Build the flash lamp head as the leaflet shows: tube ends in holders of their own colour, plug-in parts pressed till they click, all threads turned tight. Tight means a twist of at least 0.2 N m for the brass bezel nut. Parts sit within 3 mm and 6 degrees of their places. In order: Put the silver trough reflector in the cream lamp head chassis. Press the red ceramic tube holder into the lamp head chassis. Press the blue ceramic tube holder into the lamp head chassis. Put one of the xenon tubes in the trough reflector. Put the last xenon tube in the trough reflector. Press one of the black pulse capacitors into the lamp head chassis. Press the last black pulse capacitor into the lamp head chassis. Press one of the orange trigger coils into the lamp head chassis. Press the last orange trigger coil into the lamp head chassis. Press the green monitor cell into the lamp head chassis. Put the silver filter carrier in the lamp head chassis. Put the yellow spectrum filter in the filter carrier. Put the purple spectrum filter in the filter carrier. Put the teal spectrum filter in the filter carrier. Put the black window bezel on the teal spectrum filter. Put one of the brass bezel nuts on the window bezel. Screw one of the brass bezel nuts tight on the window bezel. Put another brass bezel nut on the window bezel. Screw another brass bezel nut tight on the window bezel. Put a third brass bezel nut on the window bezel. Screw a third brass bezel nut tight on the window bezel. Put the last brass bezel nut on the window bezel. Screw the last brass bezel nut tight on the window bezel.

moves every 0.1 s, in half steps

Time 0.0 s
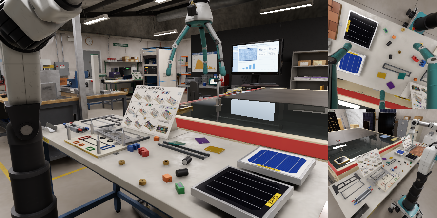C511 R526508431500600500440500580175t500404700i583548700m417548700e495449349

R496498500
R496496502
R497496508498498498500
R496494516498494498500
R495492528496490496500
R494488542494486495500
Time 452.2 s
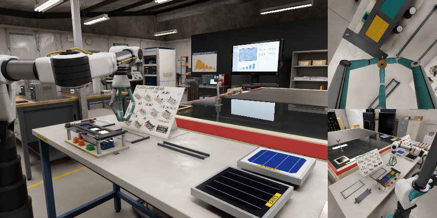C511 R450562505500600501563500578020t500483699i514508699m485508699e430504420

R496538502500478500500
R496538504500478500500
R496530502500482500500
R496520502500488500500
R496514502
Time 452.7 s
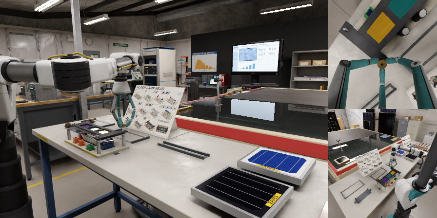C511 R449569506500600500552500585020t500483699i514508699m485508699e430507420

R498510502
R498508502
R498506502
R496504502
hold
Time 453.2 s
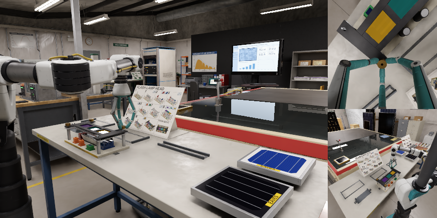C511 R449571506499600500551500586020t500483699i514508699m485508699e429508420

hold
hold
R498502500
R498506500
R498508500
R498508500498506498500i492494497m509496497
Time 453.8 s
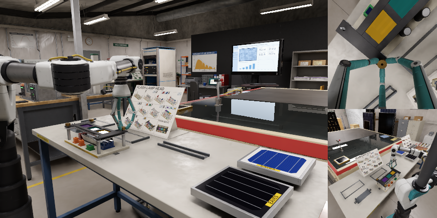C511 R449572506499600500552500586020t500483699i514508699m485508699e429508419

R498504500498546498500
R498502500498590498500e498498496
R498500500500626500500
R498500502500642500500t500506499i490495497m507493498
R498500502500650500500
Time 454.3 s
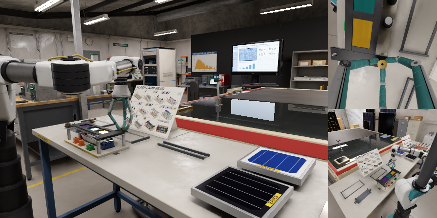C511 R450573505500600500590500544020t500483699i515507699m487509698e429508420

R496500502500652500500
R496500502500652500500
R496500502500650500500
R498500502500650500500
R498500502500652498500
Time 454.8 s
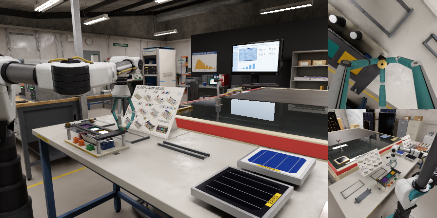C511 R449573505499600500578500437020t500483699i514507699m486508699e429510420

R498500502500652498500i490496497m508494497
R498500502500652500500
R498500502500652500500e498504496
R498500502500652500500
R498500502498652500500
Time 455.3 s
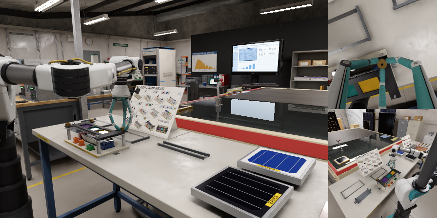C511 R449573505499600500484500401020t500483699i514508699m486508699e429511420

R498500502500650500500
R500500502500650500500
R500500502500652498500
R498500502498652500500
R498500502498652500500
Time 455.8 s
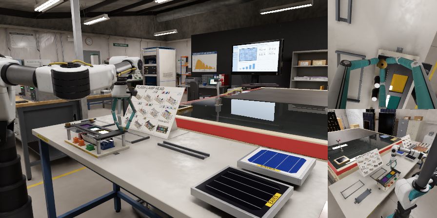C511 R449573505500600500407500463020t500483699i514508699m485509699e429513420

R498500502500652500500
R498500500500652500500
R498498500500652498500e498504496
R498500500500652500500
R498500500498652500500
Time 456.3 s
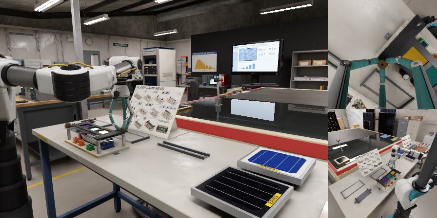C511 R449573506500600501416500554020t500483699i514508699m485509699e429514420

R498500500500650500500
R498500500500650500500
R498500500500644500500t500504499i493496498m507495498
R498500500500606500500t500501499i497499499m502498499
Rt500499500i501500500m499500500
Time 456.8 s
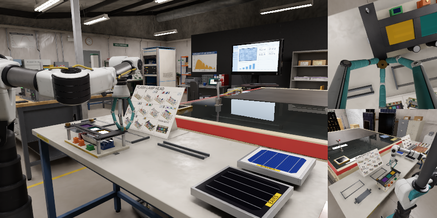C511 R449573505500600500502500600022t500483699i515509699m485509699e429516420

Rt500498500i501501500
R498498502500508500500t500498500i501501500m498501500
Rt500497500i501501500m498502500
Rt500497500i502501500m497502500
hold
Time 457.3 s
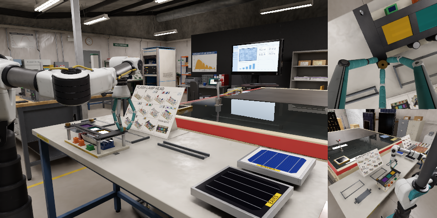C511 R450573505500600500509500600028t500480699i517510699m482511699e429517420

Rt500498500
Ri501501500m499500500
Ri501501500m499500500
Ri501501500
hold
Ri501500500
hold
R496498502500474500500
R496498502500430500500
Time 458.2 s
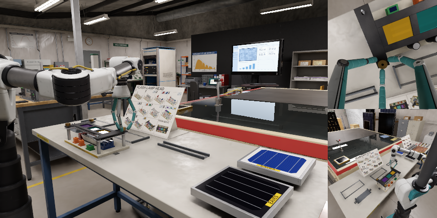C511 R449573505500600500506500600032t500478699i520511699m480511699e429517420

R496498502500388500500
R498498502500364500500
R498498502500354500500
R498496502500350500500
R498496500500350500500e500484496
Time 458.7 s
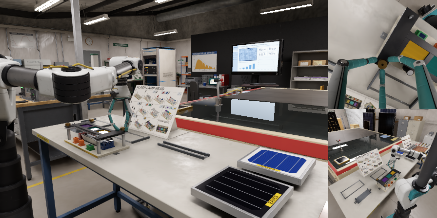C511 R449573506500600500428499569032t500478699i520511699m480511699e429515420

R498498500500350498500
R498498500500350498500
R498498502500348500500
R498498502500348500500
R496498502500348500500
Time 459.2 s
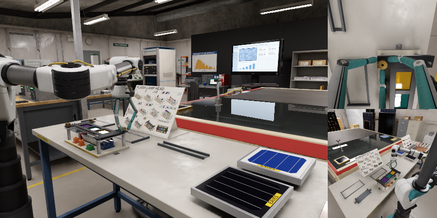C511 R450573505500600500407500463032t500478699i520511699m480511699e429513420

R496498502500350500500
R496496500500350500500
R498498502500350500500
R498498502500348500500
R498498502500348500500
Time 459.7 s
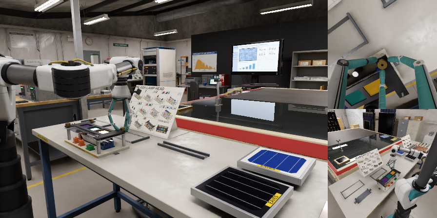C511 R449573505500600500485500401032t500478699i520511699m480511699e429512420

R498496502500348500500
R498496502500350500500
R498498502500350500500
R498498502500350500500
R496498500500348500500
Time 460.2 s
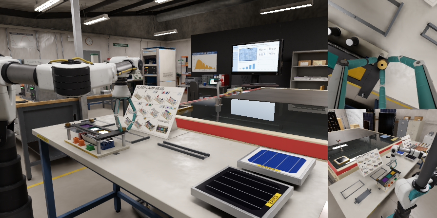C511 R450573505500600500577500437032t500478699i520511699m480511699e429511420

R496498500500348500500e499490494
R496498500500348500500
R498498502500348500500
R498496502500350502500
R498498502500350502500
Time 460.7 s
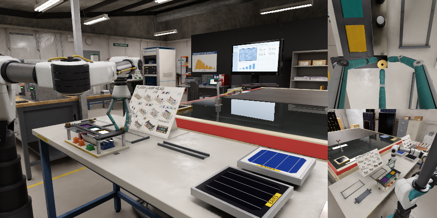C511 R449573505500600500594500535032t500478699i520511699m480511699e429509419

R498498502500350500500
R498498502500374500500
R498498502500418500500
R496498502500460500500
hold
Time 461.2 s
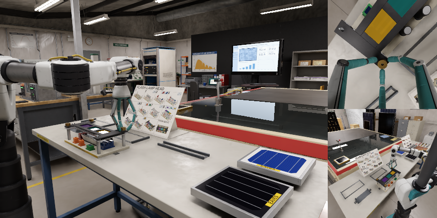C511 R449573505500600500552500585032t500478699i520511699m480511699e429509419

Rt500503500i496498500m504498500
hold
Rt500503500i496498500
Rt500503500i497498500m503498500
Ri496497499m504498499
Rt500511497i484491494m516491494
Rt500515495i478487491m522487491
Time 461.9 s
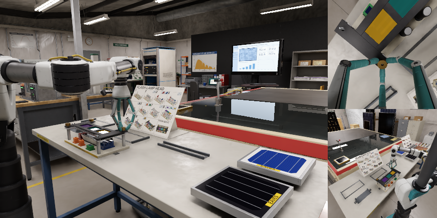C511 R449573506500600500552500586020t500484698i514509699m486508699e429509419

Ri479488491m520488491
Rt500513495i481489492m518489492
Rt500512496i483489493m517490493
Rt500511496
Rt500512496m517489493
hold
Ri482488492m518489492
R498496500500506500500
R498496500500546500500
R498496500498590500500
R498496502498626500500
R496496502498642500500t500514495i478488491m518486492
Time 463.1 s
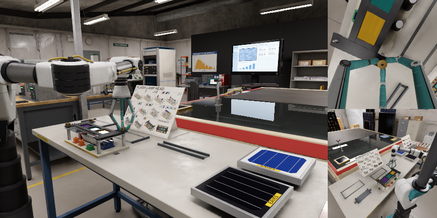C511 R450573505500600500579500561019t500484698i515507699m488509698e429509420

R496496502500648498500t500515494i477488490m518485491e499498494
R496496502500652498500t500516494i476488490m519485491
R496496502500652498500t500517494i476487489m521484490
R496496502500652500500t500519493i474486488m523483489
R498496502500652500500t500520493i473485488m524483488
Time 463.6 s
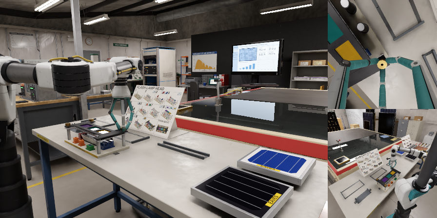C511 R449573505500600500596500473019t500484698i514508698m487508698e429509419

R498496502500652500500
R498494502500652500500m524482488
R498494502500650498500
R498496502500650498500
R498496502500650498500
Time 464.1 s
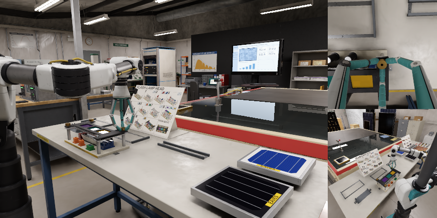C511 R449573505500600500525500403018t500484698i513508698m487508698e429511420

R498496502500652500500t500519493i475485488m524483488
R498494502500652500500
R498494502500652500500
R498494502500652500500e498502496
R500494502500652500500
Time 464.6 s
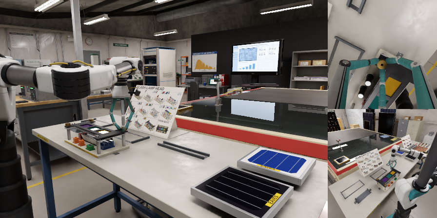C511 R449573505500600500422500437018t500484698i513508698m487508698e429513420

R500494502500652500500
R500494502498652500500
R500494502498652500500
R500494502498652498500
R500494500500652498500
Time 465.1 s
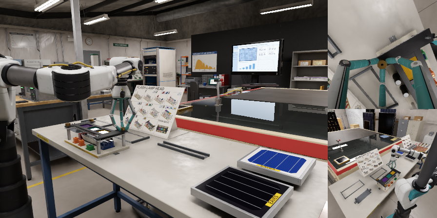C511 R449574506499600500406499535018t500484698i513508698m487508698e429514420

R498494500500650498500i475483488m524482488
R500494500500650500500
R498494500500652500500
R498494500498644500500t500515495i480488492m518486492e500504500
R498494500498606500500t500505499i493496498m506495498
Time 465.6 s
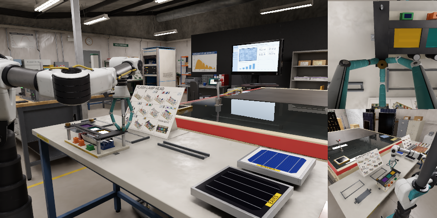C511 R449574506500600500482500598019t500484698i514507699m487508698e429516420

Rt500499500i500501500m499500500
R498496500500524500500i501501500m499500500
Rt500498499i501501499m498500499
Rt500498500m498500500
Ri501500499
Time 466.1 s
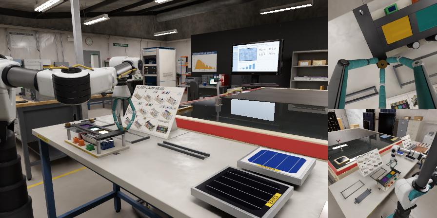C511 R450573505500600500508500600026t500480698i517509698m484509699e429516420

Rt500500501
Rt500501500
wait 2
R496498502500454500500
R496498502500408500500
R498496502500370500500
R498496500500356500500i501501501m499501500
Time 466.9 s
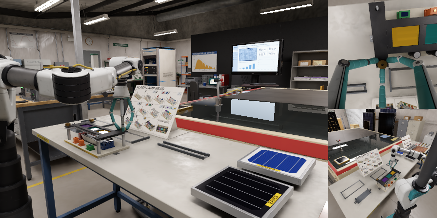C511 R449573505500600500471500596025t500481698i517509698m484509699e429516420

R498496500500352500500t500499501m498501500
R498498500500350500500t500498501i502501501
R498498502500350500500t500497501i501501500m498501500
R498498502500348500500i501501500
R498498502500348498500i501501500
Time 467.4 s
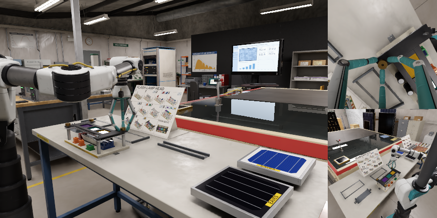C511 R449573505499600500403499525031t500478699i519511699m481511699e429514420

R496498502500348500500t500499500
R496498502500350500500e499488492
R496498502500350500500
R498498502500350500500
R498496500500348500500
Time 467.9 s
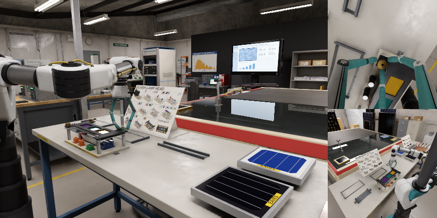C511 R449573506500600500423500437032t500478699i520511699m481511699e429512420

R498496500500348500500
R498496502500348500500
R498498502500350500500
R498498502500350500500
R498498502500350500500
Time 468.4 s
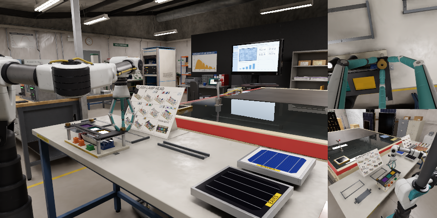C511 R450573505500600500526500403032t500478699i520511699m481511699e429511420

R496498502500348500500
R496498502500348502500
R496498502500348502500
R498498500500350500500
R498498502500350500500
